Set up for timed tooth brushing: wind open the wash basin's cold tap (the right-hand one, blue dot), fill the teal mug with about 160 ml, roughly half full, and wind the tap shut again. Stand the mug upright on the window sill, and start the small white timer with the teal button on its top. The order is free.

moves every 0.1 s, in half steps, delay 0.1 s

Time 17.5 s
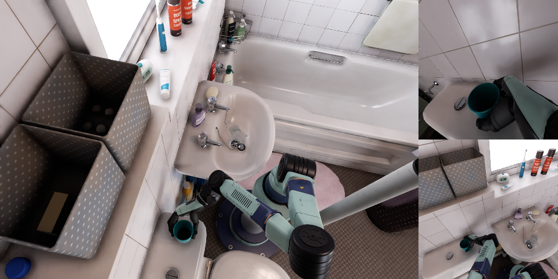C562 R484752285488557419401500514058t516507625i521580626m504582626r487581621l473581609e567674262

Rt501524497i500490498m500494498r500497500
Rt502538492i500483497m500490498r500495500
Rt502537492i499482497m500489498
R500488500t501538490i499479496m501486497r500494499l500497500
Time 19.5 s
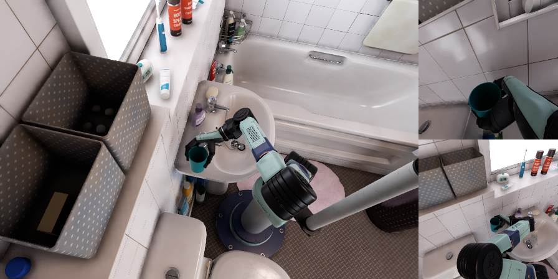C562 R497725353464558427410500544055t516511624i521579625m503582625r487580621l473576609e549651298

R534482624501520498500e466478590
R543488621500524497500e472482587
R554498617498528496500e477486583
R567510609496534492500e478490579
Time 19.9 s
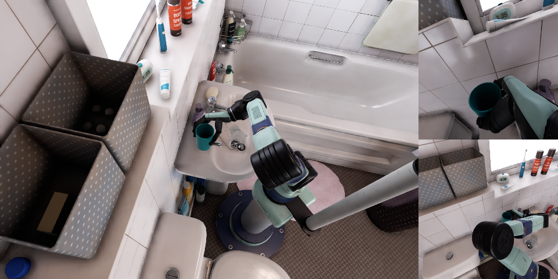C562 R504723375455558432418502557055t516511624i521579625m503582625r487580621l473576609e543648315

R578518602494538491500e480494573
R585528590494540488500e481498568
R590538579494542488500e482500567
R593544569494542488500e483504565
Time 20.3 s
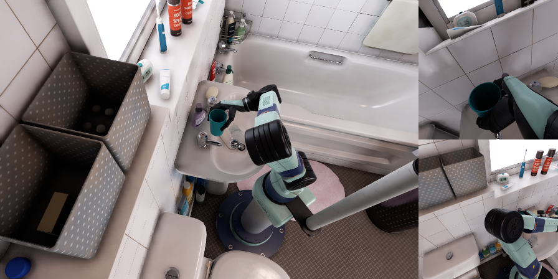C562 R519728393443559443434509575055t516511624i521579625m503582625r487580621l473576609e540647328

R594548565493542487500e483506568
R591554559491542486500t498531494m501488498e480510573
R583564556491542483500e474518576
R571582549489540481500e465528582
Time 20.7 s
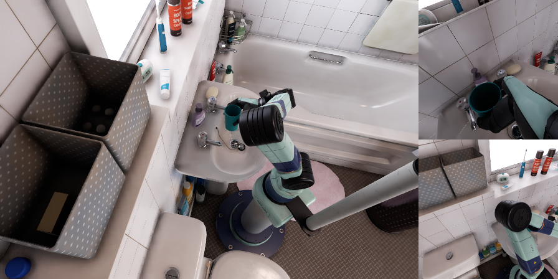C562 R534736403435560454455517587055t515511624i521579625m504582625r487580621l473576609e538647338

R557598544487538477500e456542584
R540612536485532476500e445556581
R525618529484528475500e438568574
R516616522485524476500
